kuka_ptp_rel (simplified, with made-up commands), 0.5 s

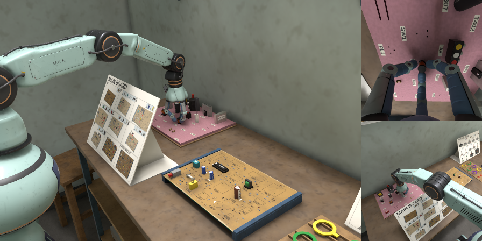R joints -16 75 39 -1 61 45, 656 194 40, 0 0 -100, 88 -48 -1, 21, tips 0 -19 146, 16 10 146, -16 10 146. Torso joints 311. Base. Camera 3 -1005 626, 44 80 -40, 85 -52 -9

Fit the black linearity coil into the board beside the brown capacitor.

PTP_REL {A1 -0.05, A2 0.32, A3 -0.48, A4 -0.01, A5 0.17, A6 0.04}
GRIP(0.0)
SET_thumb({thumb_x 0.0, thumb_y 2.5, thumb_z 0.1})
SET_index({index_x -3.3, index_y -1.6, index_z -1.1})
SET_middle({middle_x 5.0, middle_y -3.6, middle_z -1.1})
